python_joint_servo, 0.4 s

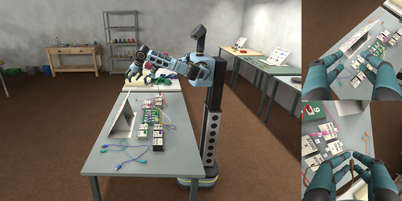R joints 49 52 -53 119 45 -91 70, 515 -215 257, 47 -6 -88, 84 -26 47, 3, tips 19 -9 131, 19 10 131, -19 12 132, -19 -11 132. L joints 123 63 -103 72 -61 82 -124, 572 363 503, 39 -40 -83, -71 -71 0, 40, tips 19 28 131, 19 -28 131, -19 -28 131, -19 28 131. Torso joints 810. Base. Camera 393 1538 888, 4 -90 -43, -100 -4 -2
right.servo_j([0.861, 0.902, -0.926, 2.077, 0.779, -1.580, 1.221])
right.gripper.move(0.003)
right.move_thumb(0.019, -0.009, 0.131)
right.move_index(0.019, 0.010, 0.131)
right.move_middle(-0.019, 0.012, 0.132)
right.move_ring(-0.019, -0.011, 0.132)
left.servo_j([2.152, 1.098, -1.794, 1.257, -1.072, 1.439, -2.160])
left.gripper.move(0.040)
left.move_thumb(0.019, 0.028, 0.131)
left.move_index(0.019, -0.028, 0.131)
left.move_middle(-0.019, -0.028, 0.131)
left.move_ring(-0.019, 0.028, 0.131)
torso.move(0.810)
base.move(0.000, 0.000, 0.000)

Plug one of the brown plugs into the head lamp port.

right.servo_j([0.918, 0.860, -1.110, 1.999, 0.771, -1.586, 0.769])
right.move_middle(-0.019, -0.025, 0.107)
right.move_ring(-0.019, 0.025, 0.107)
left.servo_j([2.151, 1.099, -1.794, 1.259, -1.072, 1.437, -2.160])
left.gripper.move(0.039)
left.move_middle(-0.019, -0.027, 0.131)
